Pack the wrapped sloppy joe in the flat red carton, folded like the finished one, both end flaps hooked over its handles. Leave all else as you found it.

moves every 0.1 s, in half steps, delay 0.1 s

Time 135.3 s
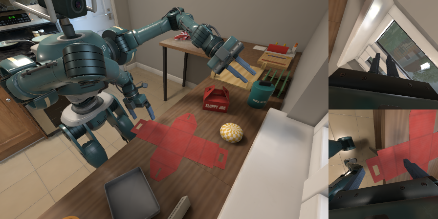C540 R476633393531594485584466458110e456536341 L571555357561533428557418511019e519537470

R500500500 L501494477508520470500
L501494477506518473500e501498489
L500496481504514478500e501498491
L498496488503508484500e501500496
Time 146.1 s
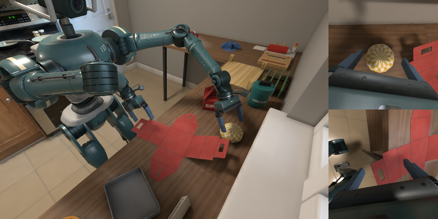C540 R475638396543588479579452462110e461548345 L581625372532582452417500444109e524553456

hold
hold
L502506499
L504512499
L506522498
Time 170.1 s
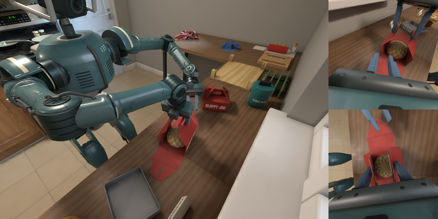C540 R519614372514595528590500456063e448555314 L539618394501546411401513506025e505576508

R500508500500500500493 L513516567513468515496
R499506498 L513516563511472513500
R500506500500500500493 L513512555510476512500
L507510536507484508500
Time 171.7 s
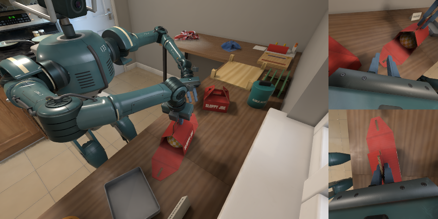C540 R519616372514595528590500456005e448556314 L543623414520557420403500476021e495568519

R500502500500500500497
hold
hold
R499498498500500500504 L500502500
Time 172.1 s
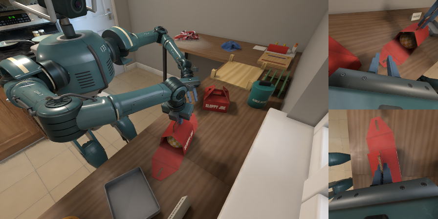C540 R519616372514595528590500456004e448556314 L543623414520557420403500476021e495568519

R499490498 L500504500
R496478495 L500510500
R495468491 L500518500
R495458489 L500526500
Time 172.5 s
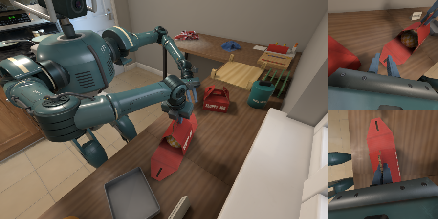C540 R518612370514595528590500456004e447554313 L543625414520557420403500476021e496569519

R496452493 L500530500
R496448495 L498532501
R499452498 L498528501
R500462500 L500518500
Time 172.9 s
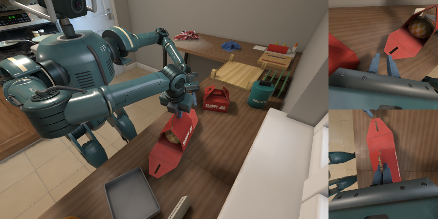C540 R517603369514595528590500456004e446550313 L542631414520557420403500476021e497570518

R500478500 L500510500
R500488500 L500504500
R500496500
hold
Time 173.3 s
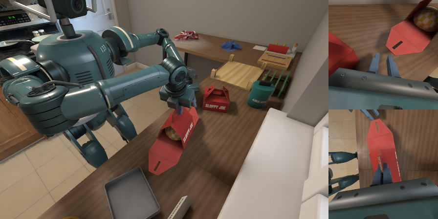C540 R517599369514595528590500456004e446548313 L543633414520557420403500476021e497571518

hold
L495504489
R500500500 L489506478
R500508500 L482508464
R500520500 L480508456
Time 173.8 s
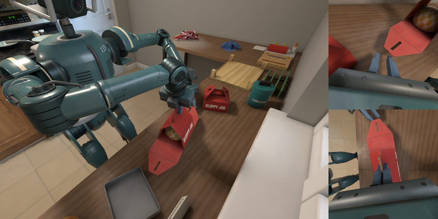C540 R517599369514595528590500456004e446548313 L541634411520557420403500476021e499573515

R500538500 L481498460e523500478
R500552500 L487484471498500501500e513496488
R500558500 L492472480496498499500
R498556501 L491468486496500499500
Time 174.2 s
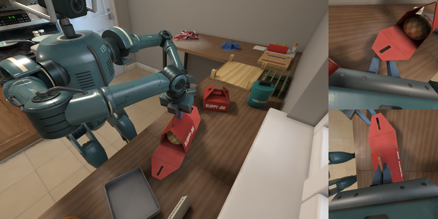C540 R518608369514595528590500456004e446553312 L537632403520556420403500476021e502573512

R497552499 L494462487496502499500
R499546498e503514501 L493460485496504499500
R499542498 L486456475493510498500
R499542498 L483456466494518500500
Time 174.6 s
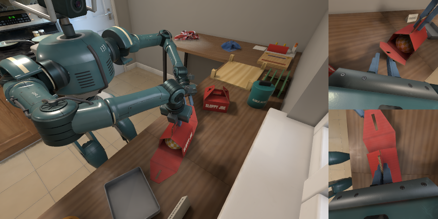C540 R517619369514595528590500456004e447557312 L536624399518553417402500478021e503572513

R499536498 L481458458496528499500
R499528498 L477462453496534499500
R499518498 L473468448497536499500
L473474446498536501500
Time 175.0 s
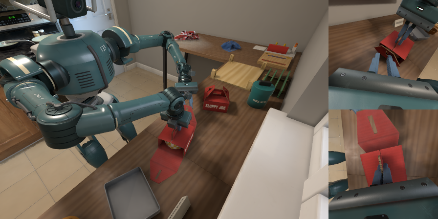C540 R518624369514595528590500456004e447559313 L532616391503551414400500496021e506573508

L473482446500538500500
L474490450500538500500
L478496457500536500500
L485500467500534500500
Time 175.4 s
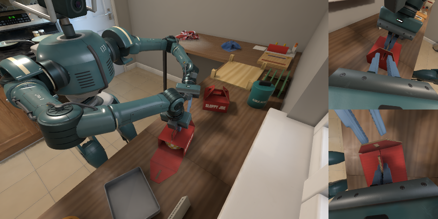C540 R518625369514595528590500456004e447560313 L525612378476550417404500527021e515578494

L492500480500528500500
L495500489500518500500
L499502496500508500500
L499502498e503494497
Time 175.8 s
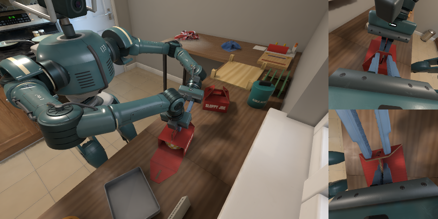C540 R518625369514595528590500456004e447560313 L524612375462550422410500543021e517580488

hold
hold
L499502496
L496504493
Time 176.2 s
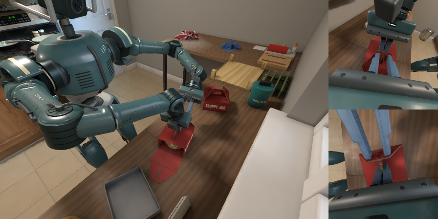C540 R518625369514595528590500456004e447560313 L523612375462550422410500544021e518580487

R499502498 L493506490
L491508486
L491508486
L494508487
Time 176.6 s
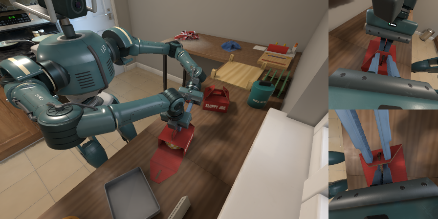C540 R518625369514595528590500456004e447560313 L522613373462550422410500544022e518580486

L495506489
L495506491
hold
hold
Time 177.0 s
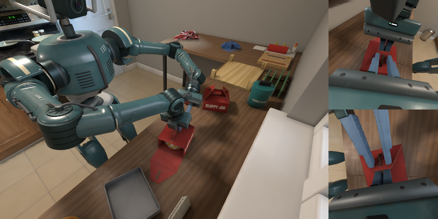C540 R517625369514595528590500456004e447560312 L521614371462550422410500544021e518581484

hold
R500500500498500501490 L501496504
R500498500498500501515 L505488509
R500494500 L510476520
R498492501498500501517 L513470527504500499503
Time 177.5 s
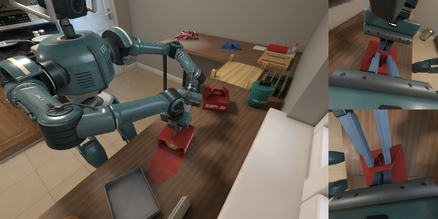C540 R517624369514595528590500456012e447559313 L522612372462550422410500544021e518580486

R498490501500500500500 L512474524513500494500
R499488498 L509482514520500490503
R497474490 L504486505527500485500
R493456485 L501490502531500484503
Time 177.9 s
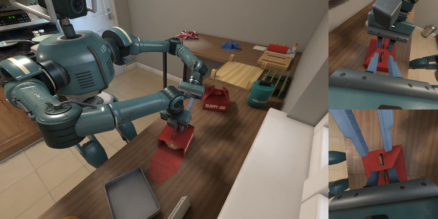C540 R517622369514595528590500456025e447558312 L524607376465560428410500544027e519573486

R489444478502500499500 L500490500533500484500
R484444469506500498500 L500492500533500484500
R474464450511500495500 L498494492531498484500
R466482433517500493497 L494498481527498485500
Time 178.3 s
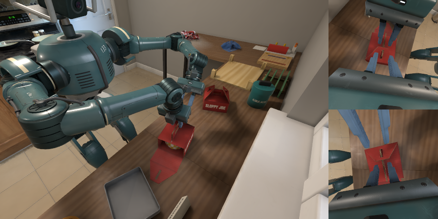C540 R515612364515594529590500456025e443554308 L524605376472577443410500544030e521567481

R461498422520498492500 L487504473524500488500e511468442
R458504421524498488500 L485506467522500489500
R458506421524500488500 L483506466522500489500
R458508421524500488500 L483508466520500490500
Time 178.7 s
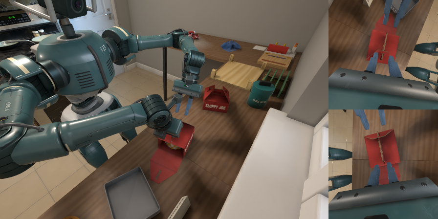C540 R507610348521588543590500457022e426559294 L521605371480589458410500544030e524560468

R458514421526500488500 L484514467518500490500
R459518423529500487500 L487518471514500491500
R461520422529500487500e428538483 L489530478509500495500
R462522424527498487500e438534490 L493538483504500499496
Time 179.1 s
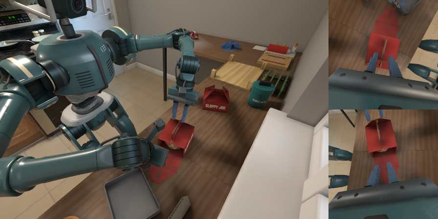C540 R497613329530573561590500456022e404570286 L517609363487595472410500544030e524557453

R466526433526498488500e453532496 L494544487
R472534444522500489500 L494544487498500501491
R483544466513500494500 L495536489
R491552486506500498500 L495528491
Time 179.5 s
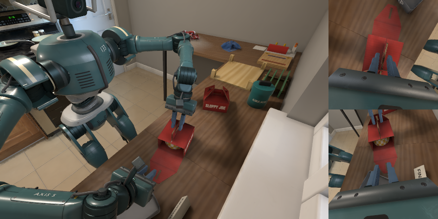C540 R491618316535560572590500456022e397576285 L516617360487595472410500544017e524560451

R497546499 L496516495
R500532500 L499508498
R500514500
hold
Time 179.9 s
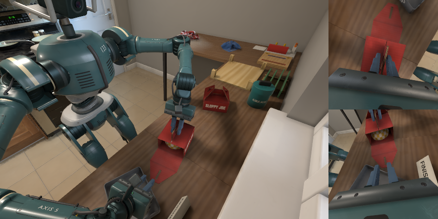C540 R490627314536557574590500456022e397580286 L516621359486595472410500544017e524563449

hold
R499500496 L499500498
R496500495 L496500495500500500493
R496500495
